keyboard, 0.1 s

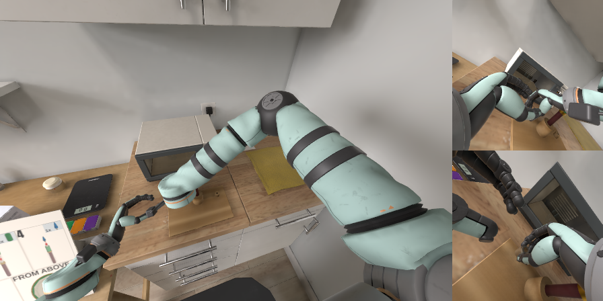R -170 490 302, -2 100 3, -47 -4 88, 12, tips 12 27 105, 19 53 104, 4 50 101. L -215 423 234, 84 7 54, 54 0 -84, 33, tips 13 -16 105, 17 -62 106, 4 -62 106. Base. Camera 673, 2 66 75, 100 -2 0

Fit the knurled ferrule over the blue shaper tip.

R> r16 x12 L> d2 f1 w1 x1
